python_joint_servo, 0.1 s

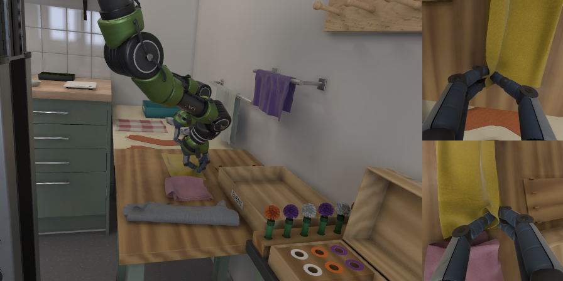R joints -34 19 49 35 -81 10, 443 141 39, 22 48 -85, 97 0 25, 0, tips 0 -3 146, 12 5 147, -12 5 147. L joints 23 13 61 -5 -107 -28, 444 353 39, 13 -20 -97, -99 0 -14, 0, tips 0 5 142, 12 -6 145, -12 -5 145. Torso joints 794. Camera 199 -919 455, 25 93 -28, 97 -23 10
right.servo_j([-0.586, 0.328, 0.847, 0.604, -1.420, 0.174])
right.gripper.move(0.000)
right.move_thumb(0.000, -0.003, 0.146)
right.move_index(0.012, 0.005, 0.147)
right.move_middle(-0.012, 0.005, 0.147)
left.servo_j([0.410, 0.226, 1.059, -0.079, -1.867, -0.496])
left.gripper.move(0.000)
left.move_thumb(0.000, 0.005, 0.142)
left.move_index(0.012, -0.006, 0.145)
left.move_middle(-0.012, -0.005, 0.145)
torso.move(0.794)

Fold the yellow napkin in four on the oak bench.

right.servo_j([-0.578, 0.371, 0.750, 0.611, -1.386, 0.141])
right.move_thumb(0.000, 0.016, 0.136)
right.move_index(0.012, -0.011, 0.139)
right.move_middle(-0.012, -0.011, 0.140)
left.servo_j([0.391, 0.270, 0.969, -0.092, -1.847, -0.467])
left.move_thumb(0.000, -0.005, 0.137)
left.move_index(0.012, 0.002, 0.141)
left.move_middle(-0.012, 0.003, 0.142)
